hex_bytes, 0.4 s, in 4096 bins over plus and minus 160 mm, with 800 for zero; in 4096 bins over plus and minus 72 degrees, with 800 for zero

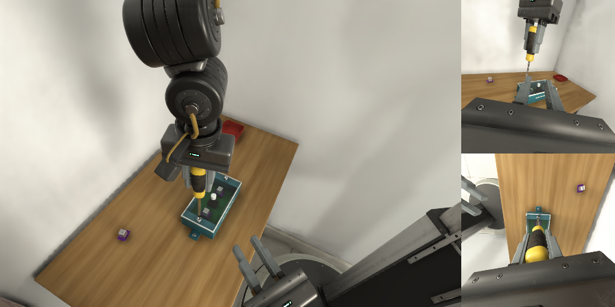R -25 383 273, 0 100 0, -99 0 17, 29. L 72 432 169, -49 0 87, 87 0 49, 28. Camera 1326, 7 73 68, 100 -10 0

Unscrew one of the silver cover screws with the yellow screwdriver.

7F581E7FB804801DB0FFE800800800800800800BF3
